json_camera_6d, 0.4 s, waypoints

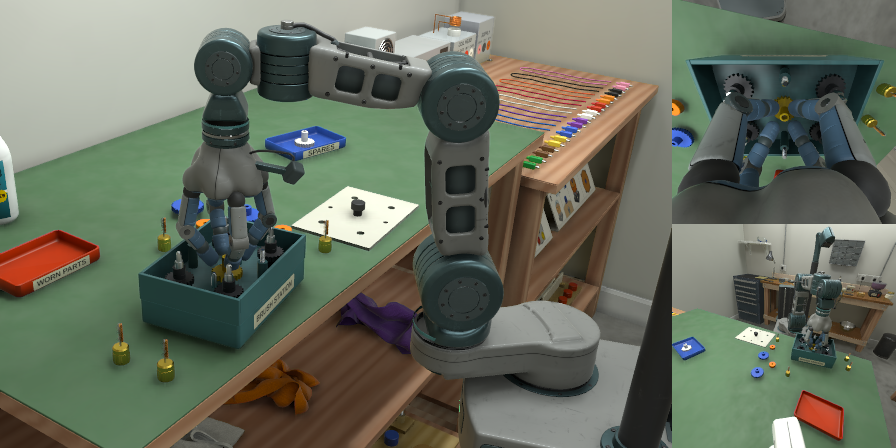R -148 37 1082, -5 90 44, -92 13 -37, 24, tips 0 -22 157, 21 0 157, 0 21 158, -22 0 157. Base. Camera 1653, 5 -90 -44
{"arm": {"position": [-0.148, 0.037, 1.082], "rotation": [0.390, 0.420, -0.819, -0.919, 0.129, -0.372], "gripper": 0.024, "thumb": [0.000, -0.022, 0.157], "index": [0.021, 0.000, 0.157], "middle": [0.000, 0.021, 0.158], "ring": [-0.022, 0.000, 0.157]}, "base": [0.000, 0.000, 0.000]}

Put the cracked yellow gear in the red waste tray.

{"arm": {"position": [-0.148, 0.045, 1.085], "rotation": [0.390, 0.422, -0.819, -0.919, 0.129, -0.371], "gripper": 0.009, "thumb": [0.000, -0.016, 0.157], "index": [0.014, 0.000, 0.157], "middle": [0.000, 0.012, 0.158], "ring": [-0.016, 0.000, 0.157]}, "base": [0.000, 0.000, 0.000]}
